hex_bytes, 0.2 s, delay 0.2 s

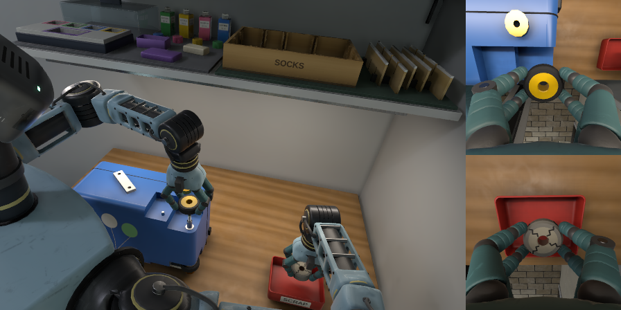R 243 690 488, 3 99 12, 98 -1 -20, 40, tips 19 -28 131, 19 28 131, -19 28 131, -19 -28 131. L -69 505 531, 4 99 15, 98 -1 -21, 41, tips 18 28 131, 19 -29 131, -19 -29 131, -19 29 131. Base. Camera 774, 4 56 83, 100 -8 0

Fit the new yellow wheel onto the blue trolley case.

800800800800800800C4B80182E7FF8007BF7F88007BF7F98008447F3800800800800800800A70800800800800800800800800800800800800800800800
